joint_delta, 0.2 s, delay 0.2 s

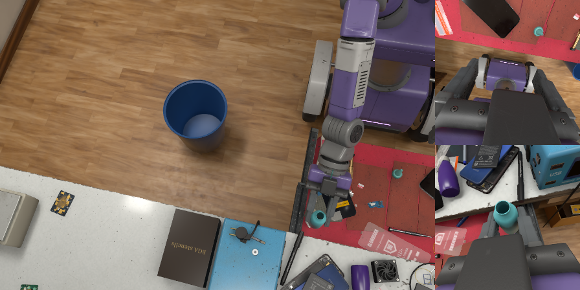R joints -9 46 -15 89 30 -12 -37, 705 -200 785, 82 -4 -57, -5 -100 0, 34. L joints -28 32 -11 86 -14 69 24, 480 66 869, 0 0 -100, 0 -100 0, 94. Torso joints 19. Camera 903 -308 1762, -31 -17 -93, -24 97 -9

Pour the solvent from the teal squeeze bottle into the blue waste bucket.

R556422490587480467521498
